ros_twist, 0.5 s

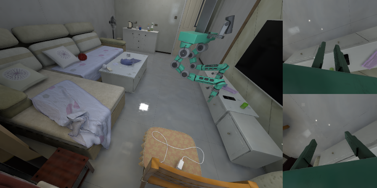R 445 -93 566, 0 0 -100, -23 97 0, 89. L 360 220 645, 1 0 -100, -3 100 0, 26. Base. Camera 552 -1398 1334, -55 55 -63, 65 75 9

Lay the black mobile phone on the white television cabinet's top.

right_twist: {linear: {x: 0.000, y: 0.000, z: 0.000}, angular: {x: 0.00, y: 0.00, z: 0.00}}
right_gripper: {position: 0.089}
left_twist: {linear: {x: 0.000, y: 0.000, z: 0.000}, angular: {x: 0.00, y: 0.00, z: 0.00}}
left_gripper: {position: 0.026}
cmd_vel: {linear: {x: -0.146, y: -0.256}, angular: {z: -0.328}}
